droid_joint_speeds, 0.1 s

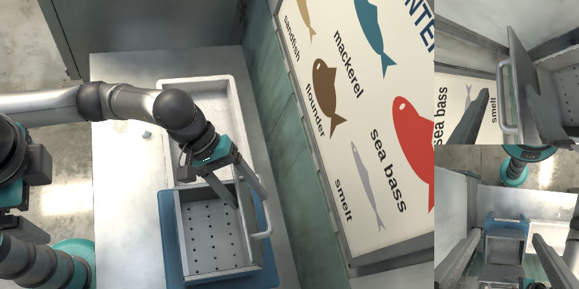R joints 165 15 -120 68 -23 115 -131, 268 -66 794, 0 0 -100, 0 100 0, 80. L joints 76 12 -38 81 -123 82 -55, 581 -42 599, 56 -56 -62, -74 1 -67, 54. Torso joints 527. Camera 414 -226 1267, 17 41 -90, 98 -16 11

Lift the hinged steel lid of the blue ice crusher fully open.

[0.03, 0.01, 0.01, 0.03, 0.01, 0.00, 0.02, 0.00, 0.17, -0.12, -0.09, -0.54, -0.13, -0.44, -0.40, 0.32, 0.000]
